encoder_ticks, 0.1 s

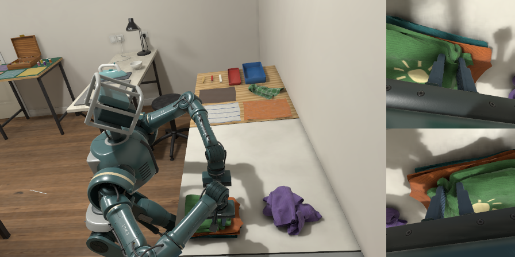R joints 73 59 -61 108 -81 97 -43, 422 -234 66, -6 26 -96, -100 -5 5, 21. L joints 118 -6 -116 80 130 -65 -17, 418 -110 66, -5 -11 -99, 100 5 -5, 21. Torso joints 253. Base. Camera 503 -1007 950, -13 85 -51, 99 7 -14
2879,2715,1350,3275,1124,3152,1555,21,3390,1984,725,2953,3526,1312,1859,21,253,0,0,2048

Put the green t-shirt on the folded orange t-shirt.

2884,2704,1347,3258,1123,3160,1551,31,3383,1982,727,2937,3530,1298,1848,31,253,0,0,2048
